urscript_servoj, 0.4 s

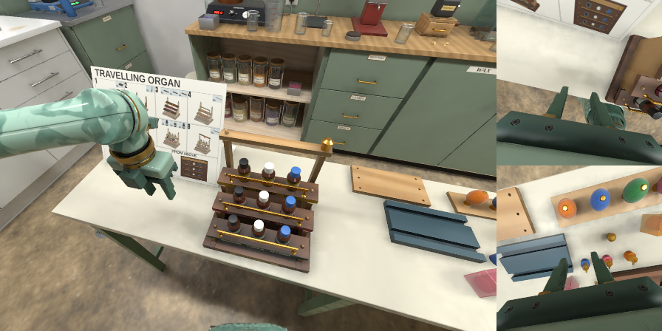R joints 70 95 -72 87 121 -93 34, 368 -618 105, 0 1 -100, -22 -97 -1, 44. L joints 95 51 -89 123 120 -108 93, 420 203 130, -1 0 -100, -23 -97 0, 41. Torso joints 268. Base. Head 0 50. Camera 172 0 518, 64 0 -77, 0 -100 0
servoj([1.2262, 1.6524, -1.2584, 1.5261, 2.1165, -1.6270, 0.5865]) # right
rq_move(154) # right
servoj([1.6571, 0.8978, -1.5543, 2.1440, 2.0969, -1.8857, 1.6180]) # left
rq_move(159) # left
set_torso([0.268])
set_base([0.000, 0.000, 0.0000])
set_head([0.0003, 0.8707])

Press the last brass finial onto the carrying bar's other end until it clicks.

servoj([1.1725, 1.5708, -1.2944, 1.1648, 2.1536, -1.5329, 0.2486]) # right
set_base([0.000, 0.000, -0.0003])
